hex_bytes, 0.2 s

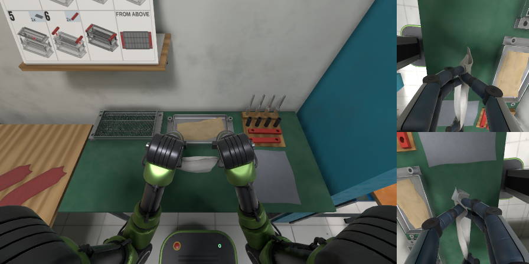R 89 596 291, 0 100 5, 0 5 -100, 0, tips 0 -6 146, 12 5 148, -12 5 147. L -79 595 292, 0 100 6, 0 -6 100, 0, tips 0 4 146, 12 -6 147, -12 -5 148. Base. Head 0 55. Camera 1573, 0 82 57, 100 0 0

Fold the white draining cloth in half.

7F98508457A0802801FED80080080080080080080080080080C7B78508558007FDFFF800800800800800800800800800800800800800800
